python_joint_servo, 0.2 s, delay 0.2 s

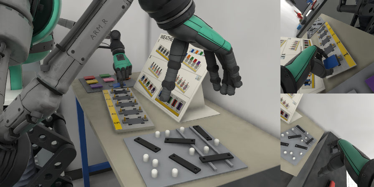R joints -14 42 58 136 67 -100 2, 321 -433 265, 0 0 -100, 100 0 0, 96, tips 15 -12 123, 21 106 124, 4 106 125, -13 107 122, -28 104 102. L joints 57 68 -71 96 112 -62 -85, 426 255 53, 6 -1 -100, 12 99 0, 25, tips 15 -18 124, 15 -72 125, 6 -45 63, -10 -43 56, -22 -42 51. Torso joints 261. Base. Camera 65 -768 413, 39 85 -35, 91 -41 0
right.servo_j([-0.252, 0.731, 1.004, 2.370, 1.167, -1.753, 0.041])
right.gripper.move(0.096)
right.move_thumb(0.015, -0.012, 0.123)
right.move_index(0.021, 0.106, 0.124)
right.move_middle(0.004, 0.106, 0.125)
right.move_ring(-0.013, 0.107, 0.122)
right.move_little(-0.028, 0.104, 0.102)
left.servo_j([1.003, 1.189, -1.238, 1.683, 1.959, -1.089, -1.476])
left.gripper.move(0.025)
left.move_thumb(0.015, -0.018, 0.124)
left.move_index(0.015, -0.072, 0.125)
left.move_middle(0.006, -0.045, 0.063)
left.move_ring(-0.010, -0.043, 0.056)
left.move_little(-0.022, -0.042, 0.051)
torso.move(0.261)
base.move(0.000, 0.000, 0.000)

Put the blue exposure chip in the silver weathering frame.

left.servo_j([1.000, 1.170, -1.242, 1.685, 1.943, -1.076, -1.458])
left.gripper.move(0.010)
left.move_thumb(0.016, -0.034, 0.121)
left.move_index(0.017, -0.058, 0.122)
left.move_ring(-0.010, -0.044, 0.055)
